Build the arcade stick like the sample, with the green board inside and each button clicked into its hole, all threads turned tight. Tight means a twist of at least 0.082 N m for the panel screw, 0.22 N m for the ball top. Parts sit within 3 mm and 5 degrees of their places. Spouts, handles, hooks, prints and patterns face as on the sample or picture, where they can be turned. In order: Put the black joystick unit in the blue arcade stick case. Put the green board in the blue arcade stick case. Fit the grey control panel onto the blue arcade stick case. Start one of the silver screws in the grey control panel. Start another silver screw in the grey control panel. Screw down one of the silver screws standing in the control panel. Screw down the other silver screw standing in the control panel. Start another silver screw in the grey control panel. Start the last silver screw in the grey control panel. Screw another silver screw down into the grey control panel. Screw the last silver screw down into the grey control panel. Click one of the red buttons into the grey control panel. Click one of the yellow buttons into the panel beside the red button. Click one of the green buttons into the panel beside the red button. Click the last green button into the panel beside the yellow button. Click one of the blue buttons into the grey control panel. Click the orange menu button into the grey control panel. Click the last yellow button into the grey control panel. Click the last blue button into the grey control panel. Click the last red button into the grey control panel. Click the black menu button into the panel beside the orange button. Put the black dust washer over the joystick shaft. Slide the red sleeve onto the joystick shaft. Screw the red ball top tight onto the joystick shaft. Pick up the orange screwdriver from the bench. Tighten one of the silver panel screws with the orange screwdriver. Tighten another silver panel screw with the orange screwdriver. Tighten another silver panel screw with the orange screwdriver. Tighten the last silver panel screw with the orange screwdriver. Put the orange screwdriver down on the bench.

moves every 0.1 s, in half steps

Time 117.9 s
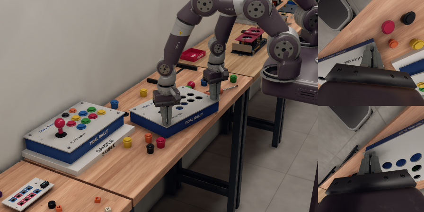C526 R556703686500600500409500459008e586584689 L504705634499600501401499488008e538586626

R502498503501612502500 L502498499498612501500
R502498503500612500500 L502498499498612501500
R502498503500612500500 L502498499498612501500
R502498503503612500500 L502498499498612501500
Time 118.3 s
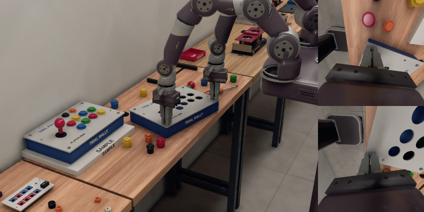C526 R556703686500600499408500539008e586584689 L504705634499600500423500564008e538586627

R502498503503614500500 L502498499500612500500
R504498502500614500500 L502498499500612500500
R504498502500606500500 L502498499498604501500
R504498502502566499500 L502498499500566503500
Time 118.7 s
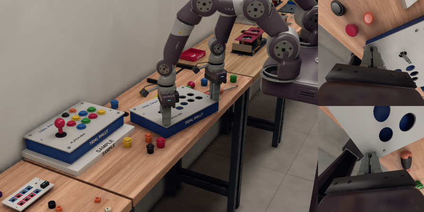C526 R556703686500600499461501592008e586584689 L504705634500600500489500599008e538586627

R504498502502524499500 L502498499501526502500
L502498499500504500500
hold
hold
R504498502500454500510 L502498499498454501510
